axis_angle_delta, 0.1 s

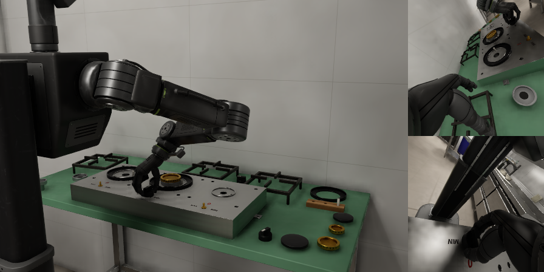R 332 -72 78, -1 2 -100, -83 55 1, 30, tips 13 16 104, 20 59 105, 5 59 105, -8 36 47, -18 35 43. L 494 370 151, 0 0 -100, -50 87 0, 80, tips 13 7 104, 20 -86 105, 5 -86 105, -9 -34 55, -18 -32 50. Base. Camera -585 -784 521, 85 47 -22, 48 -88 -1

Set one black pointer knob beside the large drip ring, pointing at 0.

right position: 0.0 0.0 -0.1; gripper: 3.4; thumb: 0.0 -0.2 0.0; index: 0.0 0.2 0.0; middle: 0.0 0.2 0.0; ring: 0.0 0.0 0.0; little: 0.0 -0.1 0.0
left position: 0.0 0.0 0.0; gripper: 8.1; thumb: 0.0 0.0 0.0; index: 0.0 0.0 0.0; middle: 0.0 0.0 0.0; ring: 0.0 0.0 0.0; little: 0.0 0.0 0.0
base: 0.0 0.0 0.0
